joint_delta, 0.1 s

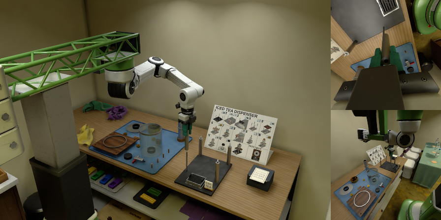R joints -12 92 105 122 -84 -76 -5, 561 -245 287, -1 0 -100, -96 27 1, 21. Torso joints 611. Base. Camera -685 -869 1073, 77 47 -42, 51 -86 -2

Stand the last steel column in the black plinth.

R497500501498500501504479 B500500500
